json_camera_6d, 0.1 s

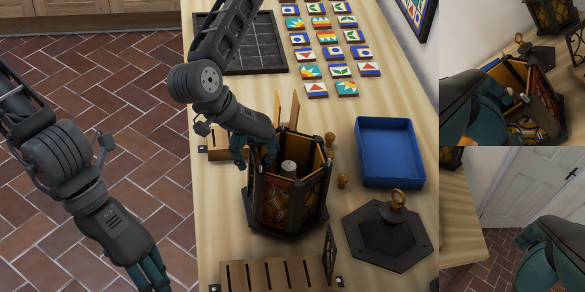R -126 188 885, 1 73 69, 77 43 -46, 96, tips 15 -12 123, 21 106 124, 4 106 125, -13 107 122. L 63 34 1135, 0 73 69, -99 9 -10, 23, tips 15 -29 125, 24 -67 126, 7 -67 126, -10 -40 66. Base. Camera 1752, 0 -72 -69
{"right": {"position": [-0.126, 0.188, 0.885], "rotation": [0.634, -0.534, 0.560, 0.774, 0.432, -0.464], "gripper": 0.096, "thumb": [0.015, -0.012, 0.123], "index": [0.021, 0.106, 0.124], "middle": [0.004, 0.106, 0.125], "ring": [-0.013, 0.107, 0.122]}, "left": {"position": [0.063, 0.034, 1.135], "rotation": [0.131, 0.680, -0.721, -0.991, 0.088, -0.097], "gripper": 0.023, "thumb": [0.015, -0.029, 0.125], "index": [0.024, -0.067, 0.126], "middle": [0.007, -0.067, 0.126], "ring": [-0.010, -0.040, 0.066]}, "base": [0.000, 0.000, 0.000]}

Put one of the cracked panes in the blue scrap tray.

{"right": {"position": [-0.127, 0.188, 0.885], "rotation": [0.634, -0.534, 0.560, 0.774, 0.432, -0.463], "gripper": 0.096, "thumb": [0.015, -0.012, 0.123], "index": [0.021, 0.106, 0.124], "middle": [0.004, 0.106, 0.125], "ring": [-0.013, 0.107, 0.122]}, "left": {"position": [0.059, 0.029, 1.128], "rotation": [0.131, 0.680, -0.721, -0.991, 0.084, -0.101], "gripper": 0.007, "thumb": [0.015, -0.029, 0.125], "index": [0.023, -0.060, 0.125], "middle": [0.006, -0.061, 0.124], "ring": [-0.010, -0.040, 0.067]}, "base": [0.000, 0.000, 0.000]}
